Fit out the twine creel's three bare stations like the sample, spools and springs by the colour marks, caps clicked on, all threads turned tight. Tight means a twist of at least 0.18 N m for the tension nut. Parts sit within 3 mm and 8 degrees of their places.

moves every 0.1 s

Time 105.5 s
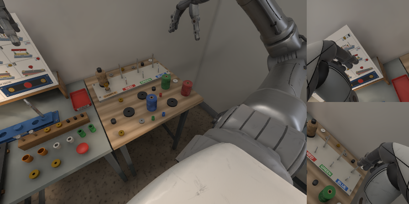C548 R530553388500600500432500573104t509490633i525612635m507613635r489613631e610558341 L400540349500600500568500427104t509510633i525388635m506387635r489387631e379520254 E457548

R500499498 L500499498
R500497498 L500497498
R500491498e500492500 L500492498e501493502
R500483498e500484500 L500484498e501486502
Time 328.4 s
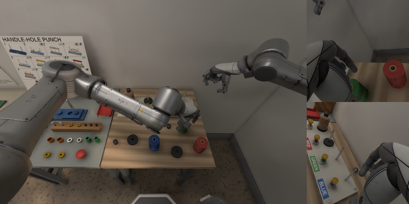C548 R570604361494600497435498576028t515520623i517581624m507547580r489543571e645567279 L540630325506599490419499441042t512489630i516409631m507453580r489457571e427569333 E500548

R545499479502493495500 L543518476499502498500e546522499
R539505482502495496500 L538520478e541523496
R530511487501496497500 L529521482e531523494
R518515492 L518520488500501499500
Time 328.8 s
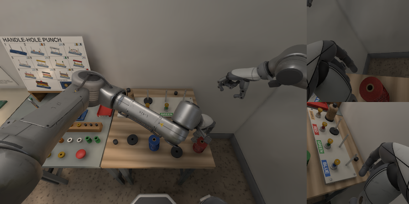C548 R585608355499600500430500571028t515520623i517581624m507547580r489543571e651558265 L555638317507599489418499442042t512489630i516409631m507453580r489457571e443578332 E500548

R508513495500499499500 L508516494
R502507498 L502508498
hold
hold
R499499498
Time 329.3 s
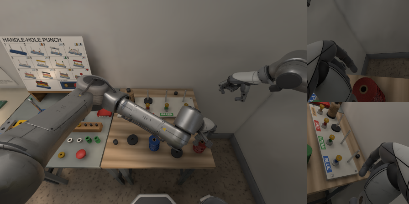C548 R587611354500600500429500571028t515520623i517581624m507547580r489543571e652558263 L557642316507599488418499443042t512489630i516409631m507453580r489457571e446582331 E500548

hold
hold
R497499498 L497499499
hold
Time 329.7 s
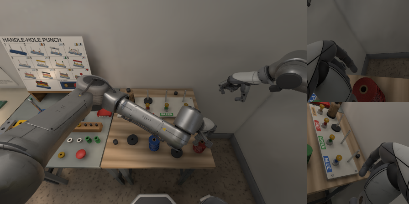C548 R587611354500600500429500571028t515520623i517581624m507547580r489543571e652558263 L557642316507599489418500443042t512489630i516409631m507453580r489457571e446582331 E500548

hold
hold
L499505498
L499510496
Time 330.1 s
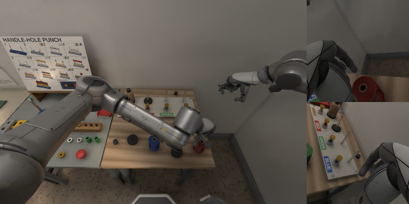C548 R587611354500600500429500571028t515520623i517581624m507547580r489543571e652558263 L556643316507599489418499443042t512489630i516409631m507453580r489457571e445583331 E500548

L498513497500499499500
L498513498
R498499499 L499511499
L500507499
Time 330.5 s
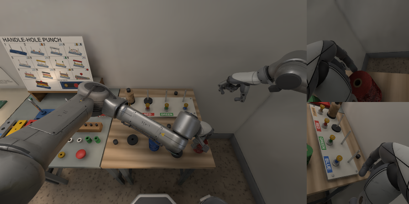C548 R586611354500600500429500571028t515520623i517581624m507547580r489543571e652558263 L556648316508599489418500442042t512489630i516409631m507453580r489457571e445588329 E500548

L500503499
L499501499
hold
Lt501496496i500504496
Lt502492493i500507493
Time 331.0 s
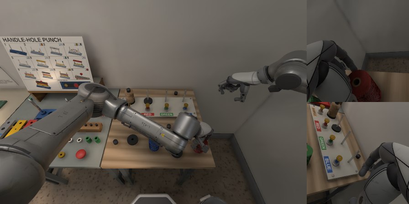C548 R586611354500600500429500571028t515520623i517581624m507547580r489543571e652558263 L556649316508599489418500442040t513488629i516411630m507453580r489457571e445589328 E500548

Lt502490493i500510493
Lt502490496i501510496
Lt500498502i500501501
Lt499499503i501505500m500500498r500500499
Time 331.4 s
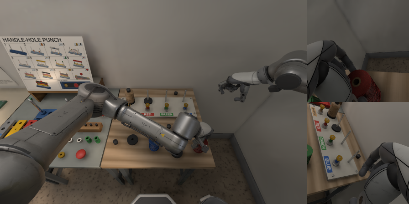C548 R586611354500600500429500571028t515520623i517581624m507547580r489543571e652558263 L556649316508599489418500442031t514482624i516417625m507453580r489457571e445589328 E500548

Lt499493502i501509499m500500496r500500497
Lt500491500i502511498
L499500499t500490499i501510497m500500497r500500497
Lt500489498m500500497r500500497
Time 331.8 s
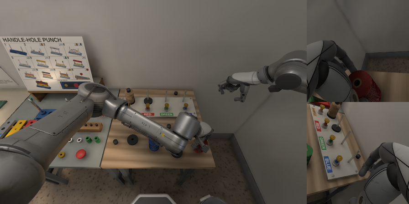C548 R586611354500600500429500571028t515520623i517581624m507547580r489543571e652558263 L556649316508599489418500442031t514482626i516419625m507453576r489457568e445589329 E500548

Lt500489498i501509497m500500497r500500497
Lt500490498m500500497r500500497
Lt500490498m500500497r500499497
Lt500490498m500500497r500499497
Lt500490499m500500497r500499497
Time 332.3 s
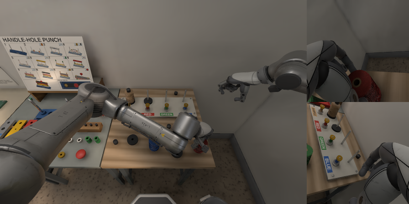C548 R586611354500600500429500571028t515520623i517581624m507547580r489543571e652558263 L556649316508599489418500442030t514482625i516418625m507453572r489456563e445589328 E500548

L499498499t500490499m500500497r500499498
L499494499t500490499m500499497r500499498
L499488499t500490499r500499499
L497478502t500490498r500498499e499481507
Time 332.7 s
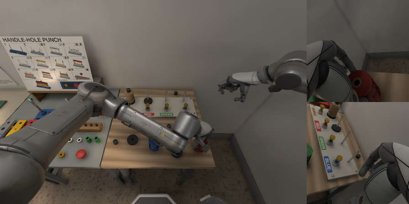C548 R586611354500600500429500571028t515520623i517581624m507547580r489543571e652558263 L556647316508599489418500442031t514482625i516418625m507452568r489455561e445588329 E500548

L493469506t500490498
L486464515t500490498i501509498
L480464521t500490499
L474466528t500490499
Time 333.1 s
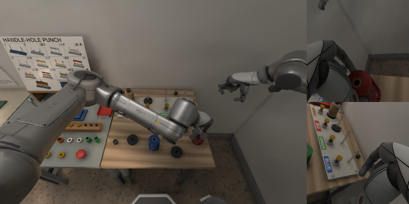C548 R586611354500600500429500571028t515520623i517581624m507547580r489543571e651558263 L551634321508599489419500442031t514482625i516418625m507452568r489453560e439576333 E500548

L471469532t500490499
L469473535t500490498e468466503
L469477536t500490498e468465501
L468480536t500490498e468470498
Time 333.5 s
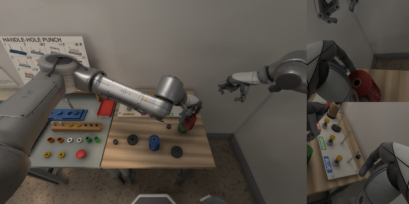C548 R586611354500600500429500571028t515520623i517581624m507547580r489543571e652558263 L541624334509599489418500442031t514482625i516418625m507452568r489453560e426563334 E500548

L467482537t500490498
L466483538t500490498
L466485538t500490498
L466486538t500490498
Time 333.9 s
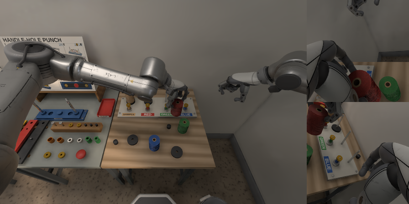C548 R587611354500600500429500571028t515520623i517581624m507547580r489543571e652558263 L526617351508599489418500442031t514482625i516418625m507452568r489453560e413553332 E500548

L466488539t500490499
L466489539t500490499
L465491538t500490499
L465492538t500490498e490485495
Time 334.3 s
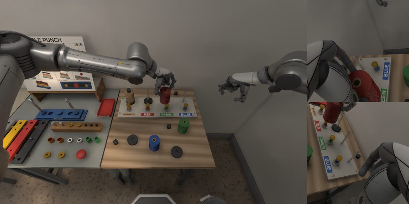C548 R587611354500600500429500571028t515520623i517581624m507547580r489543571e652558263 L512613367508599488418500442031t514482625i516418625m507452568r489453560e405546328 E500548

L465494539t500490498e493488496
L465496539t500490498e495493497
L466499538t500490498
L470502534t500490498
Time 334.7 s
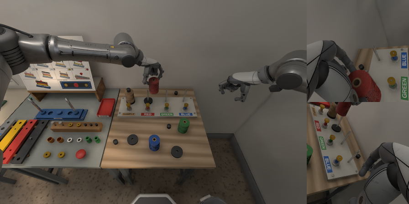C548 R587610354500600500429500571028t515520623i517581624m507547580r489543571e652558263 L499611384509599488418500442031t514482625i516418625m507452568r489453560e402542327 E500548

L475505527t500490498
L482507518t500490498
L489509510t500490499
L495506504t500490499
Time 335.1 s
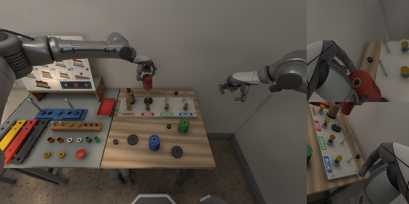C548 R587610354500600500429500571028t515520623i517581624m507547580r489543571e652558262 L491614393509599488418500442031t514482624i516418625m507452568r489453560e402546327 E500548

Lt500490499
Lt500490498
Lt500490498
Lt500490498
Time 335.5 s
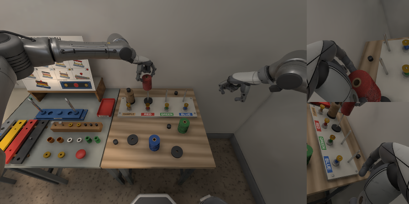C548 R587610354500600500429500571028t515520623i517581624m507547580r489543571e652558262 L491615393508599488418500442031t514482625i516418625m507452568r489453560e402546327 E500548

Lt499490499
Lt499490499
L500500498t499490499i501508499
L500502498t499490498
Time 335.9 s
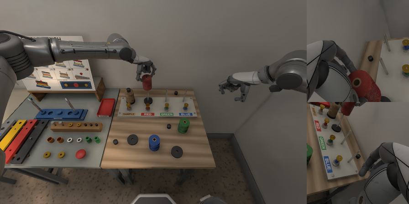C548 R587610354500600500429500571028t515520623i517581624m507547580r489543571e652558262 L491615393508599489418500442031t514482625i516418625m507452568r489453560e402546327 E500548

L500504498t499490498
L499505499t500490498i502509498
L499506499t500490498i502510497
L499508499t499491498
